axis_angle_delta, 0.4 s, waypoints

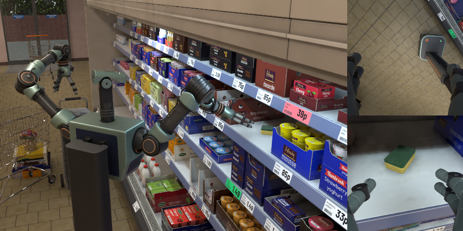R 532 -522 1426, 50 -74 -45, -81 -59 6, 91, tips 0 -55 145, 12 54 146, -12 54 146. L 324 498 1521, 0 0 -100, 0 -100 0, 126, tips 0 75 145, 12 -74 147, -12 -74 147. Camera -1235 -992 2062, 85 43 -32, 45 -89 0

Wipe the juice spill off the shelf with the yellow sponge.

done
